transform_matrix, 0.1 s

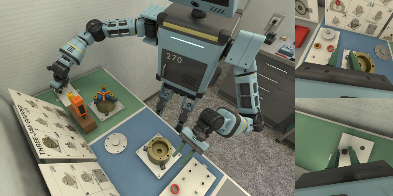R 493 -645 44, 12 -41 -90, -96 -26 0, 29. L 522 206 151, 74 -21 -64, -27 -96 0, 32. Base. Camera 814 197 771, -60 -33 -73, -53 84 5
right matrix: 0.238 -0.965 0.115 0.493 -0.871 -0.264 -0.414 -0.645 0.430 -0.002 -0.903 0.044; gripper: 0.029
left matrix: 0.619 -0.272 0.737 0.522 -0.173 -0.962 -0.210 0.206 0.766 0.003 -0.643 0.151; gripper: 0.032
base: 0.000 0.000 0.000

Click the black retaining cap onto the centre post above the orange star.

right matrix: 0.237 -0.965 0.116 0.492 -0.871 -0.264 -0.414 -0.647 0.430 -0.002 -0.903 0.039
left matrix: 0.619 -0.272 0.737 0.521 -0.173 -0.962 -0.210 0.206 0.766 0.003 -0.643 0.151
